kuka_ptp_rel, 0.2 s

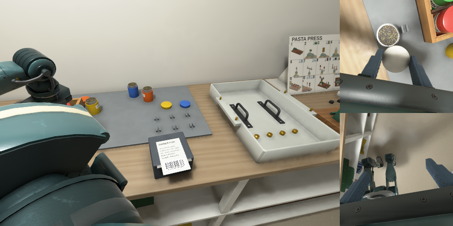R joints -16 141 42 87 -41 103 -150, 391 -279 400, 0 0 -100, 0 -100 0, 110. L joints 91 139 -85 126 -103 98 -78, 96 582 115, -11 24 -96, 90 44 1, 51. Torso joints 315. Base. Head 45 39. Camera 90 60 454, 55 55 -63, 70 -71 0

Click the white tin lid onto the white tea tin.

R: PTP_REL {A1 0.02, A2 -0.11, A3 -0.04, A4 0.02, A5 -0.05, A6 0.01, A7 -0.05}
L: PTP_REL {A1 -0.01, A2 0.04, A3 0.09, A4 0.12, A5 0.03, A6 0.07, A7 0.07}
L: GRIP(39.9)
SET_base({forward -7.5, left 5.5, turn_left 0.00})
